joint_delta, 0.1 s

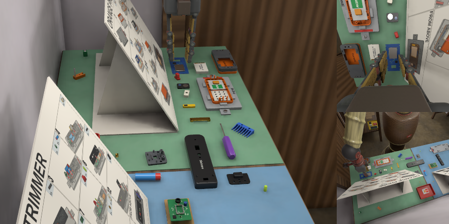R joints 56 39 26 74 0 42 -133, 400 -557 847, 0 0 -100, 97 -23 -1, 33. Torso joints 243. Base. Camera 839 571 1418, -29 -80 -53, -94 33 2

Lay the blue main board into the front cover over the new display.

R500505502498500495501500 B500500500
